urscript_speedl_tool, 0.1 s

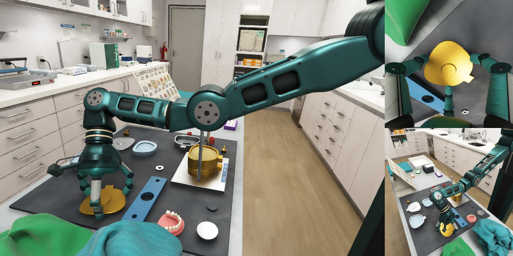R -205 384 433, 0 100 1, -14 -1 99, 90, tips 0 -53 152, 48 28 152, -45 26 152. Base. Camera 1287, 2 38 93, 100 -5 0

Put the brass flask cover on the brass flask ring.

speedl(in_tool([0.000, 0.000, -0.070, 0.00, 0.00, 0.00]), a=5)
rq_move(125)
set_thumb([0.000, 0.000, 0.000])
set_index([0.000, 0.000, 0.000])
set_middle([0.000, 0.000, 0.000])
set_base([0.000, 0.000, 0.00])
